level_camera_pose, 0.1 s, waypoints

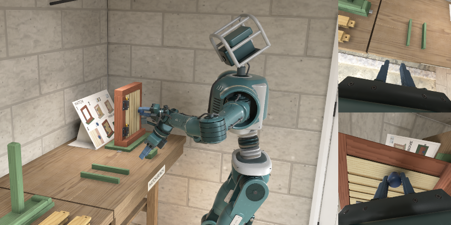R -149 622 2376, -95 1 30, 14 89 44, 32. L -84 604 1589, -51 84 20, 35 -1 94, 30. Base. Camera 804, 1 25 97, 100 -4 0
R463655844405501530514589544032 L479651647449584520535499594030 B500500500

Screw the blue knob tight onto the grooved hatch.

R463655845405501532503600507025
